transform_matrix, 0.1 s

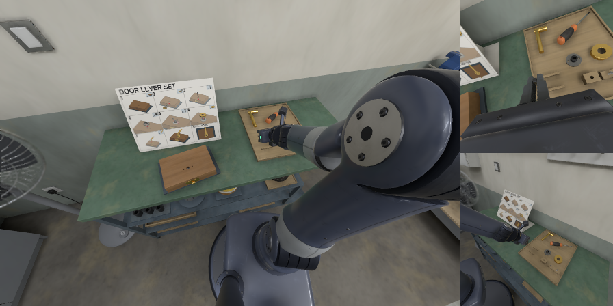R 481 33 938, 70 20 -68, 28 -96 0, 7. Camera 12 158 1442, 57 3 -82, 6 -100 0
matrix: 0.656 0.275 0.703 0.481 0.190 -0.961 0.200 0.033 0.731 0.002 -0.682 0.938; gripper: 0.007

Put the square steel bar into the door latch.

matrix: 0.642 0.309 0.702 0.460 0.219 -0.951 0.218 0.092 0.735 0.013 -0.678 0.944; gripper: 0.000
